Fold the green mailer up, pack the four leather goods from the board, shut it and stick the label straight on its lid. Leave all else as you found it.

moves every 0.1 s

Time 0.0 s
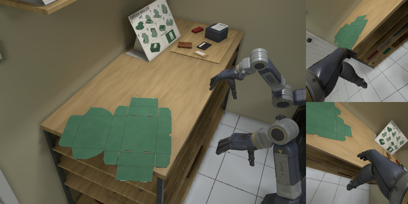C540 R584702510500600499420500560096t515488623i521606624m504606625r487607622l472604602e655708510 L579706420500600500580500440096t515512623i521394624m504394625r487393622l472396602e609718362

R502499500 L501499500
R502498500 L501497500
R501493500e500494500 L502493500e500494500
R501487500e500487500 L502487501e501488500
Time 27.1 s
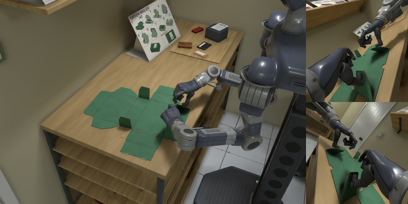C540 R533724513452582469431443456030t517516607i516577607m506544574r490540566l479539560e646722533 L523724487483582555524558422030t516485607i516423607m506456574r490460566l479461560e604720458

R497523496509505486500 L500523505483496495500
R499520503509506486500t499500500 L497520498483494495500t499500499
R499515504509505485500 L497515498483495494500
R499511501509503485500 L499511501484497494500t499500499
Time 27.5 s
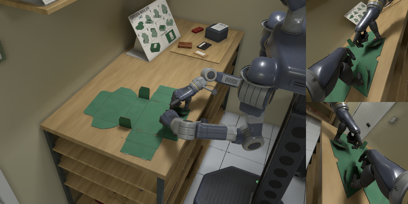C540 R533734513470594483417466456029t516516607i516577607m506544574r490540566l479539560e640723537 L523734487488594532533534412029t516484607i516423607m506456574r490460566l479461560e605720455

R499508500508502487500 L500508501486498495500t500500499
R499503501506500490500 L498504500489500497500
R496489509504497494500 L491489495494503498500
R494475519502495497500 L483475490497505499500
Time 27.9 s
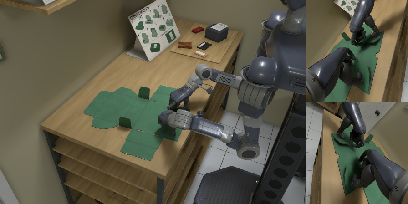C540 R532735515485599492413483453029t516516607i516577607m506544574r490540566l479539560e629722540 L521734486494599516534517408029t516483607i516423607m506456574r490460566l479461560e597723444

R493470529501493498500t500501499 L477472482498507499500e442494432
R494474538501492498500t500501500 L472475474499508499500t500501500e443484440
R496480545501492498500 L468480468499509500500e451479453
R498486549501491498500e478491523 L467485465498509500500
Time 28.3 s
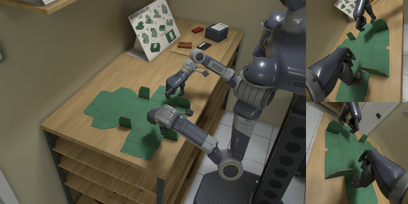C540 R529724531489599492419486443029t516517607i516577607m506544574r490540566l479539560e617720547 L509724476496599513523514404029t516484607i516423607m506456574r490460566l479461560e573717418

R499492551501491498500 L467492464498508500500
R500499552502492498500 L467498463498508500500
R500507550502492498500 L468507463498508500500
R499515548501492498500 L469515464498508500500
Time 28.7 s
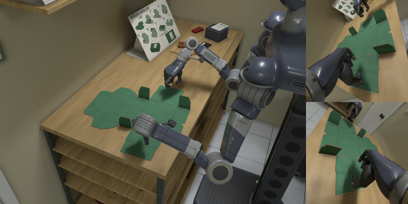C540 R529723553492599493427490433029t516517607i516577607m506544574r490540566l479539560e611716556 L494723459499599510511510401029t516484607i516423607m506456574r490460566l479461560e560708408

R498526540501492498500 L473525472498508500500
R496537527502491498500 L480536483497508500500
R496533514502493499500 L489533493498507500500
R499516505 L496516498
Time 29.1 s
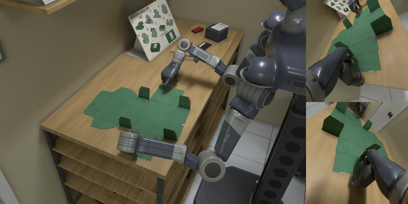C540 R527737566496600494435493424029t516517607i516577607m506544574r490540566l479539560e609714561 L484736451501600508499508400029t516484607i516423607m506456574r490460566l479461560e553703408

hold
L502499500
R501499500
R500502500 L501502500
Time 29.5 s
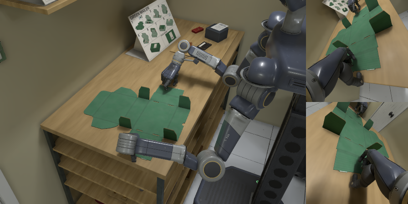C540 R527737566495600495435493424029t516517607i516577607m506544574r490540566l479539560e609714561 L484737451500600508499508400029t516484607i516423607m506456574r490460566l479461560e553703408

R500507500499500501500 L500506501501500500500e500499499
R500508499498500501500 L500507502
R499503496 L502503504
R498500493 L504500507
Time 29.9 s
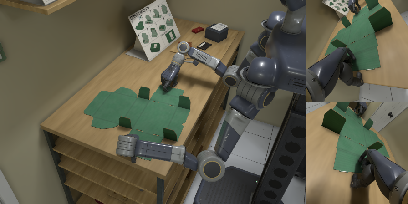C540 R527739565495600493435491424029t516517607i516577607m506544574r490540566l479539560e609714560 L484740452500600509499509400029t516484607i516423607m506456574r490460566l479461560e553704408

R498500493 L503499508
R499497495 L503496506
R500492496 L503491504t500499500
R500486496t501501499 L503486505
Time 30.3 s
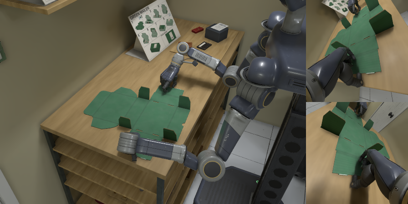C540 R526738563495600493435492424030t515515608i516577607m506544574r490540566l479539560e609714560 L485738454500600508499508400031t515485608i516423607m506456574r490460566l479461560e554704408

R499481494 L503481506
R498479491t502502498 L504479509501500500500t502497498
R497479489499500501500t502503498 L505479512502500500500t503496498
R496481486496500503500 L507481515505500500500
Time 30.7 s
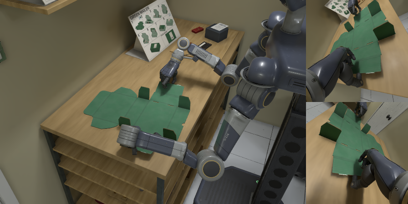C540 R525730561494600493435491424031t515515607i516577607m506544574r490540566l479539560e606713561 L485730456500600509499509400030t515485607i516423607m506456574r490460566l479461560e552703408

R496482484493500506500t502504498 L508482516509500500500t503496498
R499489493493500506500 L504489507509500499500
R504501512495500504500 L495501489506500499500
R507513524t500499500 L490513478503500500500t499501500
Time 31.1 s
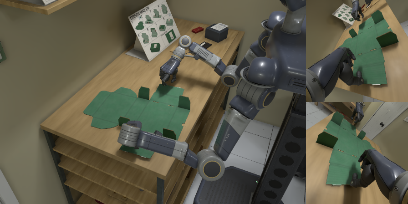C540 R524726559487598485436480426026t517519606i516577607m506544574r490540566l479539560e607713560 L485726457501598520499520402026t518481606i516423607m506456574r490460566l479461560e552703408

R508526521t499498501 L493525481t499502501e501498496
R505529511 L497529490t499502501
R502522501 L501521499
R498512491 L505512509
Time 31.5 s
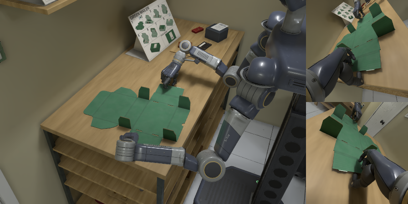C540 R526736565487598484436479426028t516517607i516577607m506544574r490540566l479539560e610715560 L483736452501598521499521402028t516483607i516423607m506456574r490460566l479461560e553704408

R494504482 L508504518
R494497479 L509497522
R495491483502500498500 L508491519497500500500
R495484485503500497500 L506484515495500500500
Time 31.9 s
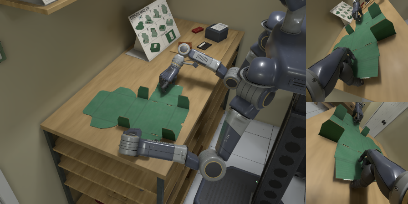C540 R523736557488598486436481426029t516516607i516577607m506544574r490540566l479539560e609715558 L486736460500598519499519402029t516484607i516423607m506456574r490460566l479461560e555706410

R495476485504500497500 L506476515496500500500
R496470482504501497500 L507470518496500500500
R496466478503502497500 L508465522495502500500e485489499
R497467473502503498500 L508466526496503500500e482487500
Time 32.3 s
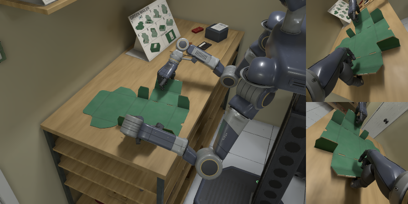C540 R521726551492599490435488425029t516516607i516577607m506544574r490540566l479539560e604712558 L488726466500599513498513401029t516484607i516423607m506456574r490460566l479461560e551703410

R498471470502504499500 L509472529499504500500t500500499e483489504
R497474469498504503500 L510475530504504500500
R496474469491504509500 L511474530512504500500
R501478487490503509500t501501499 L505477513513503499500
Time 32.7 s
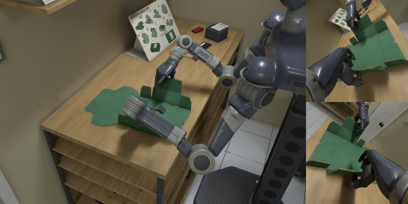C540 R519713536487598487431482430030t516516607i516577607m506544574r490540566l479539560e602712555 L492713480501598518491518402030t516484607i516423607m506456574r490460566l479461560e546701413

R512483517 L493483483507501499500l500500499
R519489537498501501500 L484488463t500499499
R520491542 L481491458
R526493527500499500500t499500499 L486492480499501501500
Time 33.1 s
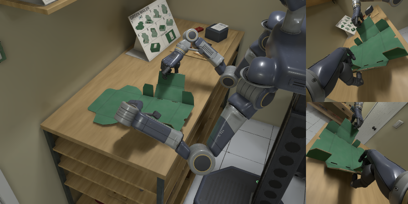C540 R525707548483597483431475432028t517517606i516577607m506544574r490540567l479539560e605713558 L487707468502597524491525404028t516483606i516423607m506456574r490460566l479461559e544697410

R535494498501496501500t499499500 L496492519496503502500e484488505
R539497476501494502500 L503494548494505503500t500501500e481490515
R538499466501494502500 L506498556494505503500e480492521
R534502461501494501500 L507503556495505503500e482493524
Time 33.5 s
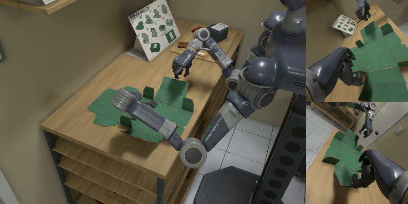C540 R540705541481597483436475427029t516517607i516577607m506544574r490540567l479539560e613717554 L486705483501598518484517403029t516483607i516423607m506456574r490460566l479461559e537693415

R529506458501494501500 L507507555495505503500
R524510457501494502500 L506511553495505503500
R520515456501495502500 L506514552495505503500
R516521458501495502500 L506518551495505503500
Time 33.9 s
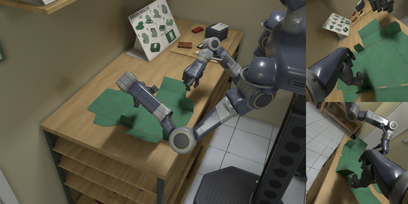C540 R549709525480597483442475422029t516517607i516577607m506544574r490540567l479539560e625722544 L488709503498599511477510403029t516483607i516423607m506456574r490460566l479461559e530690428

R511527461500494502500 L506523549495505504500
R505534468500494502500 L505531543496505504500e494496530
R500541476501494502500 L504539535496505503500e497499527
R498535486501496502500 L503534523496504502500
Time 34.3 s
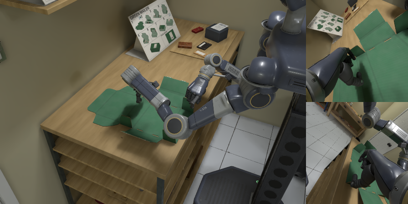C540 R552722509479596483450474418029t516517607i516577607m506544574r490540567l479539560e637723538 L490721523495600503469501405029t516483607i516423607m506456574r490460566l479461559e527688441

R499517494 L502517509
L501503501
hold
hold
